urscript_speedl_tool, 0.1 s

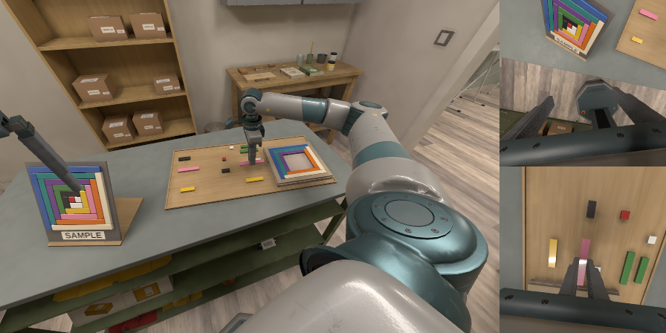R 10 526 582, 1 100 0, -19 0 98, 16. L -376 257 176, 0 100 0, 77 0 64, 128. Base. Head -40 44. Camera 1440, 0 70 72, 100 0 0

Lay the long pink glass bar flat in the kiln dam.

speedl(in_tool([-0.228, -0.066, -0.006, -0.03, -0.13, 0.00]), a=5) # right
rq_move(254) # right
speedl(in_tool([0.000, 0.000, 0.000, 0.00, 0.00, 0.00]), a=5) # left
rq_move(0) # left
set_base([0.000, 0.000, 0.00])
set_head([0.00, 0.00])
